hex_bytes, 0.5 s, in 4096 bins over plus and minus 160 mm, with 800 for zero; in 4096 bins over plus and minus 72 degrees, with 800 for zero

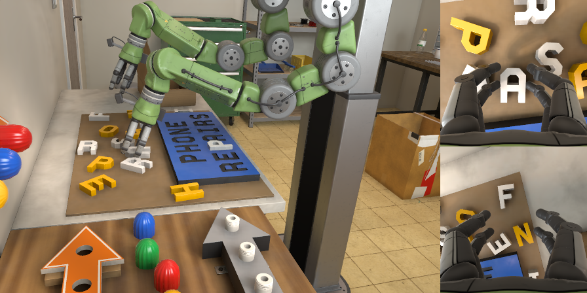R -325 350 1316, -36 93 -7, -3 6 100, 77, tips 18 -47 147, 18 46 147, -18 46 147, -18 -46 147. L -223 442 1002, -36 93 -4, -12 0 99, 43, tips 18 29 146, 18 -30 147, -18 -31 147, -18 30 147. Base. Camera 1292, 2 39 92, 100 -6 0

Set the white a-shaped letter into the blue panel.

80080080080080080063480080080080080080080080080080080080085881B6678038007FAABF8008188028007CB80C8007D180980082D80A800800800
